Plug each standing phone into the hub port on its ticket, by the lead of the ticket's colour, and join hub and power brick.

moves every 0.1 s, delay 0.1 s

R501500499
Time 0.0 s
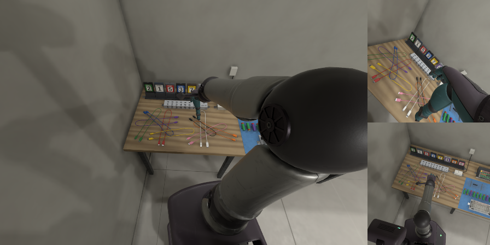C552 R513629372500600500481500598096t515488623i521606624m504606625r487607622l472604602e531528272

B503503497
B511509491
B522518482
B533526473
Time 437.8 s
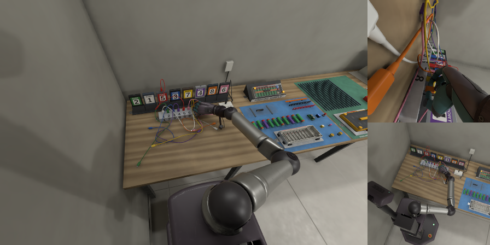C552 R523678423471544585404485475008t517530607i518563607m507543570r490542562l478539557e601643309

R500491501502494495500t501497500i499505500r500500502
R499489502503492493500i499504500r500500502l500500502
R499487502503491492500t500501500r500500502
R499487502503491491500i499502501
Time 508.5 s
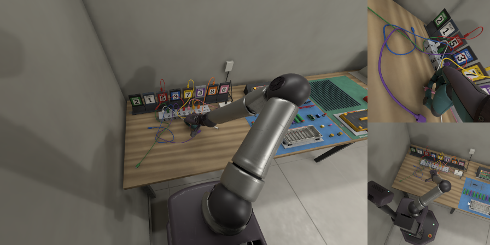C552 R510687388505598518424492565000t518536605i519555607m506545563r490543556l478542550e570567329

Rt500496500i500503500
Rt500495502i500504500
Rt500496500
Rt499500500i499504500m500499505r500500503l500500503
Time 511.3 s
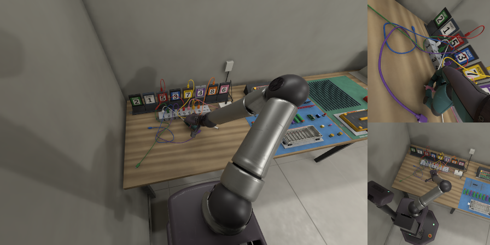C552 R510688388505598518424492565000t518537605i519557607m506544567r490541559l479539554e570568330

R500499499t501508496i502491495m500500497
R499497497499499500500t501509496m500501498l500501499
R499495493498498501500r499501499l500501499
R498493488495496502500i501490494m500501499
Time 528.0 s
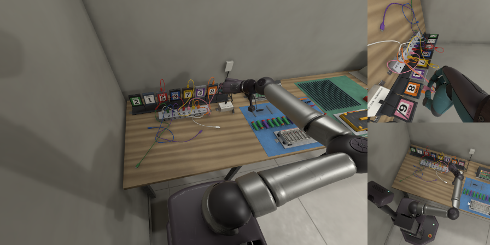C552 R558635414502565576400499504002t518534607i519557609m507545562r490544555l478543550e608588292

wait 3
R499499499
R498498499
hold
hold
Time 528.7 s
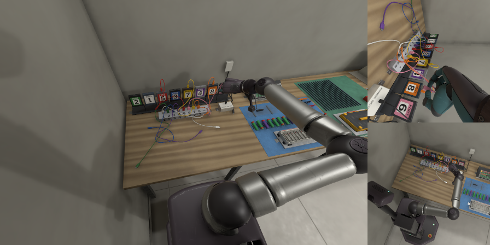C552 R558635414502565576400499504002t518534607i519557609m507545562r490544555l478543550e608588292

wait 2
R501497502502499500500
R503496507504498499500
R506493516507495499500
R508492525510493499500
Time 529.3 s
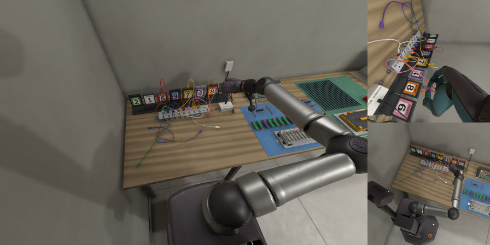C552 R558635415502564577400499503002t518534607i519557609m507545562r490544555l478543550e609589293

R510492535513491500500
R512493543516489500500
R512498548518488501500
R510503550518488502500
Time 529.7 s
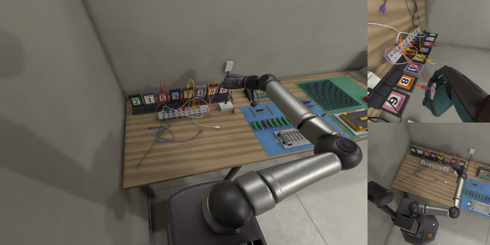C552 R561632425495554584400500494002t518534607i519557609m507545562r490544555l478543550e609600299

R508511548516489502500
R507516544513491502500
R507520537510493501500
R507521531
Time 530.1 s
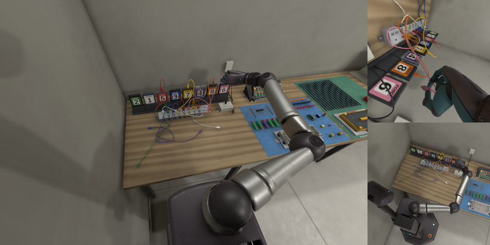C552 R564634440483538591402500482002t518534607i519557609m507545562r490544555l478543550e604616313

R506520524504498500500
R506517518
R505513513
R503510509
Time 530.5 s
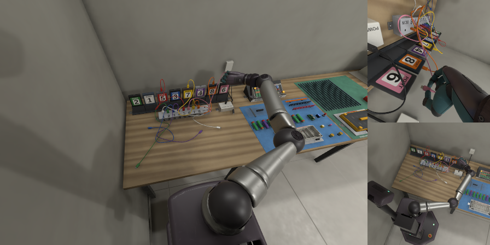C552 R566640449479533592403501478002t518534607i519557609m507545562r490544555l478543550e597622322

hold
hold
hold
hold
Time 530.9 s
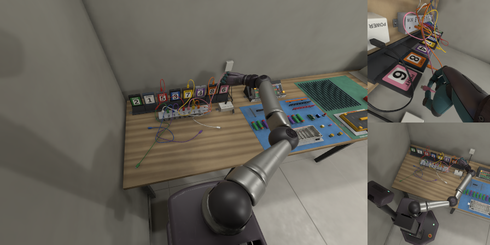C552 R567643452479533592402501478002t518534607i519557609m507545562r490544555l478543550e595623324

R500500499497500501500
R501501499495499502500
R502502498492498504500
R502504498490498504500
R502504498492499503500
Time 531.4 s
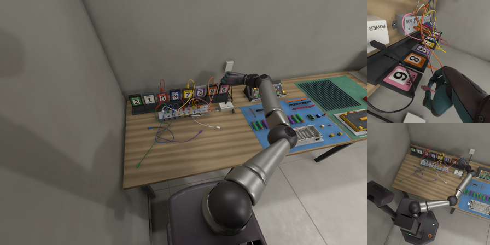C552 R567643452478536591403498477002t518534607i519557609m507545562r490544555l478543550e594622326

R501505499495499502500
R500504499
R500504499
R499502498499500500500
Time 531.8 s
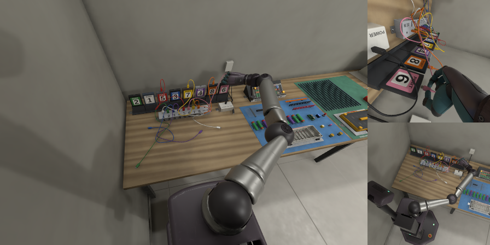C552 R568645452476542587403494476002t518534607i519557609m507545562r490544555l478543550e591621328

hold
Rt503514493i503486491r500499501l501499501
Rt503516491i503484489
Rt503518489i504482487
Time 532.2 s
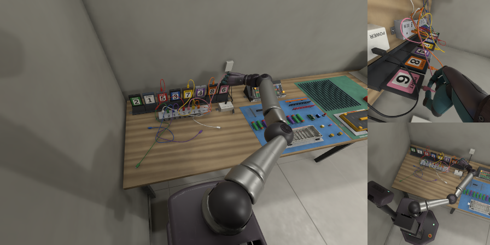C552 R568646452475542587403493476002t517534607i518557609m507545562r490544555l478542550e591621329

Rt504520488i505480485
Rt504522486i505478483
Rt504523485
hold
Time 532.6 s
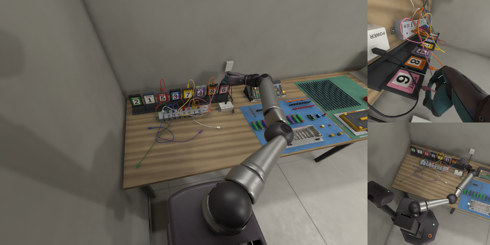C552 R568646452475543587403493476002t517534606i518557609m507545562r490543556l478542551e591621329

R499501499
R498500499
R497500500
R496500500
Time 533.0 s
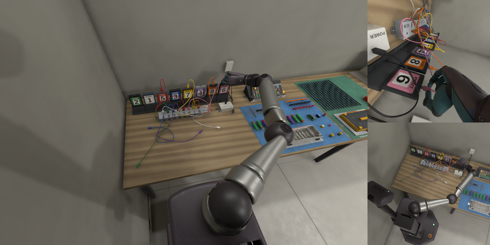C552 R568646452476543587403493476002t517534606i518557609m507545562r490543556l478542551e591621329

R496500501
hold
R498501500
Rt505521487i505479484
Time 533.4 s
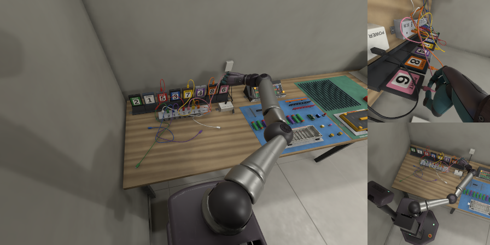C552 R567646452476543587403493476002t517534607i518557609m507545562r490543556l478542551e591621329

Rt505523485i505477482
hold
hold
hold
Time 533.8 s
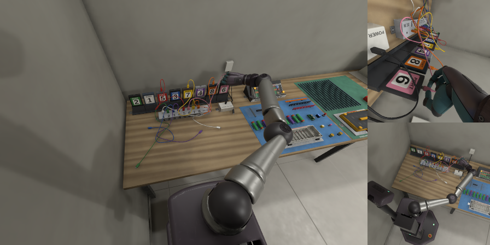C552 R567646452476543587403493476002t517534607i519557609m507545562r490543556l478542551e591621329

R500501499501498502500
R501502499501495504500
R502502499501494506500
R502503499501495506500
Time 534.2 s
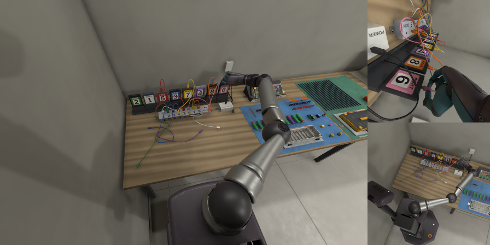C552 R567646452472541587404491473002t517534607i519557609m507545562r490543556l478542551e590622330

R501503499501501504500
R501503498501508502500
R500503498501512501500
R500502497501512501500
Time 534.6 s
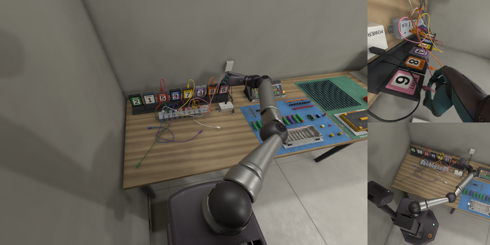C552 R567646452472539587404487475002t517535606i519557609m507545562r490543556l478542551e588623331

R500503498500505501500
R500503499500498500500
R500504499500495500500
R500504499
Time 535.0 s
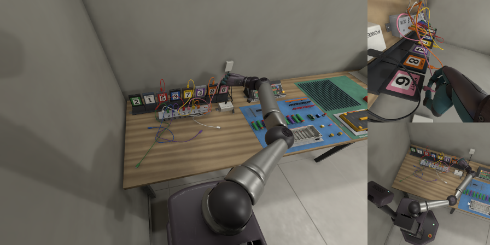C552 R567646452476539589403487479002t517535606i519557609m507545562r490543556l478542551e593625327

R501504499500497500500
hold
hold
R500502499
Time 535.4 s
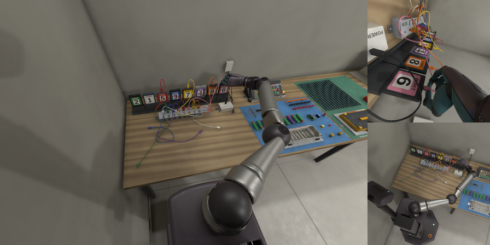C552 R567647452473539588404486476002t517535606i519557609m507545562r490543556l478542551e591625329

hold
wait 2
R500502499
R500503499
hold
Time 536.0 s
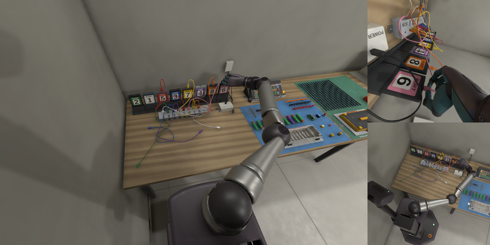C552 R567647452472539588404486476002t517535606i519557609m507545562r490543556l478542551e590625329

hold
Rt505523486i505477481
R500504500
hold
R500505499
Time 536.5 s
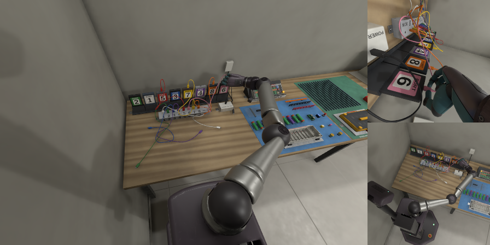C552 R567647452472539588404486476002t517535606i519557609m507545562r490543556l478542551e590625329

R501506499
R501507499
hold
hold
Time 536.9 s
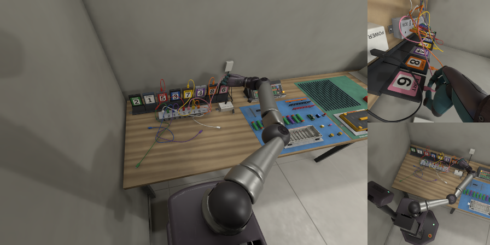C552 R567647452472539588404486476002t516535606i518557609m507545562r490543556l478542551e590625329

R501505500t505518491i504482487
R501503500t502506497i501493496
R500501500t500499500i500501500
R500499500t501496500i500503500
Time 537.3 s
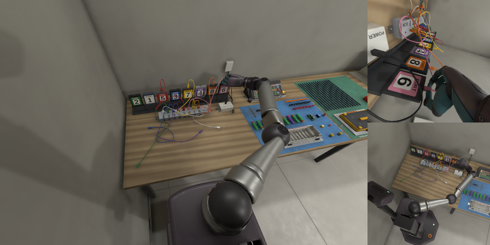C552 R568648452472539588404486476002t516535606i518557609m507545562r490543556l478542551e590625330

R500497498t501494502i500505500
R501495495t501491500i499510498m500499505r500499502l500499501
R503493490t501496500i499508499m500499506r500498506l501498505
R504492484i500503499m500500506r500499504l500499504e515501484
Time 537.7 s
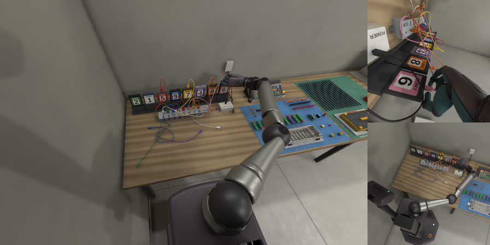C552 R568648452473539588404487476011t516529607i518564609m507545563r490542557l478541551e591625328

R505489475500501500500i500499500m500500506r500499503l500499503e524501472
R504487466498502500500m500499505r500500502l500500502e530501462
R501485456496505500500m500499504
R496484447493508500500r500500502l500500502
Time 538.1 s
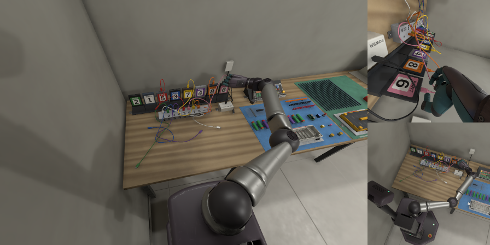C552 R569645445474540588404486477013t517527606i517567608m507544572r490541562l478540556e597625321

R487486441489512500500r500500502
R479488438486515501500r500500502l500500502
R470492438484517501500r500500502
R464495440483518502500l501500501
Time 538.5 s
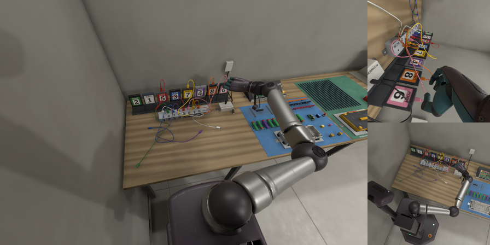C552 R566641427486550585401484492013t517527606i517566608m507544574r490541564l478540559e611615297

R459498444482518504500r500499501
R455501448482518505500l501499501
R452504452482518506500
R448506456482518506500
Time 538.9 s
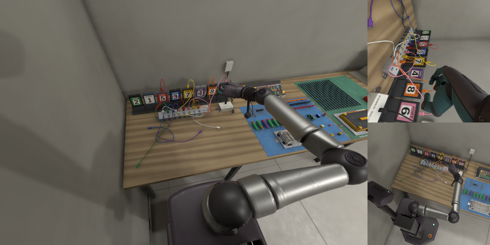C552 R556640412498563578402482512013t517527606i517566608m507544574r490540566l479539559e612599288

R446508460481518507500
R444509463481517508500
R443510466482517509500
R442511469482517509500
